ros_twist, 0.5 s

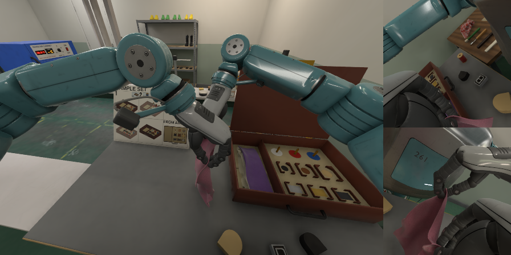R 451 -58 244, 0 0 -100, -77 64 0, 1, tips 17 41 123, 21 57 125, 5 57 124. L 345 -33 256, 1 0 -100, 18 98 0, 0, tips 14 -45 122, 20 -57 124, 4 -57 124. Base. Head 0 37. Camera 162 0 488, 80 0 -60, 0 -100 0

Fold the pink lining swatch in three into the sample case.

right_twist: {linear: {x: 0.004, y: 0.013, z: -0.033}, angular: {x: 0.00, y: -0.01, z: -0.07}}
right_gripper: {position: 0.000}
right_thumb: {thumb_x: 0.000, thumb_y: 0.000, thumb_z: 0.000}
right_index: {index_x: 0.000, index_y: 0.000, index_z: 0.000}
right_middle: {middle_x: 0.000, middle_y: 0.000, middle_z: 0.000}
left_twist: {linear: {x: 0.000, y: 0.011, z: -0.039}, angular: {x: -0.01, y: 0.00, z: 0.00}}
left_gripper: {position: 0.000}
left_thumb: {thumb_x: 0.000, thumb_y: 0.000, thumb_z: 0.000}
left_index: {index_x: 0.000, index_y: 0.000, index_z: 0.000}
left_middle: {middle_x: 0.000, middle_y: 0.000, middle_z: 0.000}
cmd_vel: {linear: {x: 0.000, y: 0.000}, angular: {z: 0.000}}
head: {pan: 0.00, tilt: 0.00}
